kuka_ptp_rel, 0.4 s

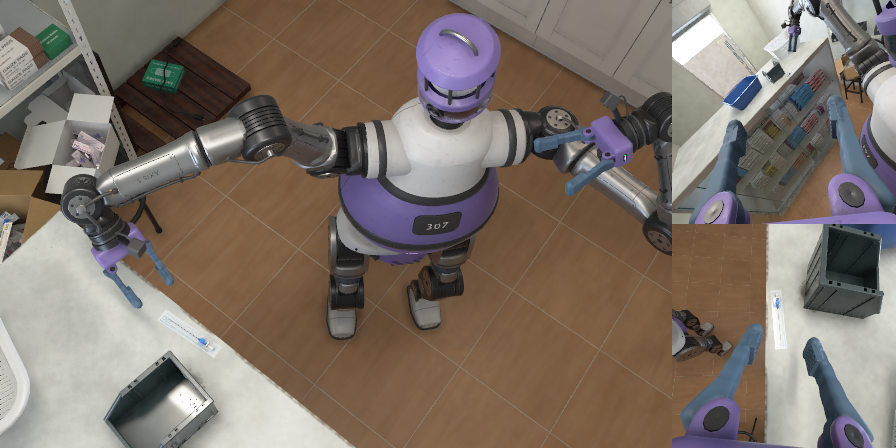R joints 159 21 109 72 50 96 -106, 362 -628 122, 52 37 -77, 54 -84 -4, 53. L joints 93 33 -12 119 -70 84 9, 278 116 288, 21 -94 -26, -95 -14 -27, 100. Torso joints 313. Camera 838 -392 1295, -43 9 -90, 13 99 4

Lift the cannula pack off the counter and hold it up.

R: PTP_REL {A1 -4.49, A2 -1.07, A3 -0.78, A4 4.32, A5 4.76, A6 -1.96, A7 -6.52}
L: PTP_REL {A1 0.14, A2 -0.04, A3 -0.07, A4 0.12, A5 -0.04, A6 -0.04, A7 0.19}
